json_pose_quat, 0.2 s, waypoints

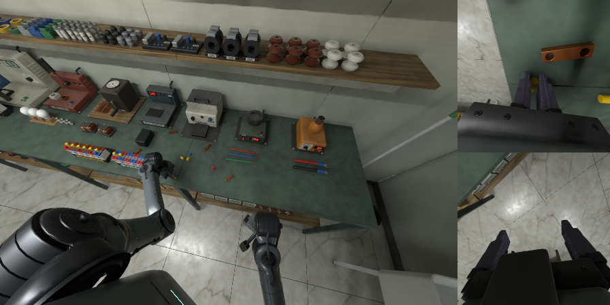R 321 -24 1067, 0 0 -100, 0 -100 0, 94. L 285 527 895, 6 -21 -98, 96 28 0, 15. Base. Camera 214 41 1793, 40 31 -86, 60 -80 0
{"right": {"position": [0.321, -0.024, 1.067], "rotation": [0.000, -1.000, 0.000, 0.000], "gripper": 0.094}, "left": {"position": [0.285, 0.527, 0.895], "rotation": [0.089, 0.598, 0.793, -0.067], "gripper": 0.015}, "base": [0.000, 0.000, 0.000]}

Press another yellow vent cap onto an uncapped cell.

{"left": {"position": [0.285, 0.527, 0.915], "rotation": [0.087, 0.594, 0.797, -0.062], "gripper": 0.000}}
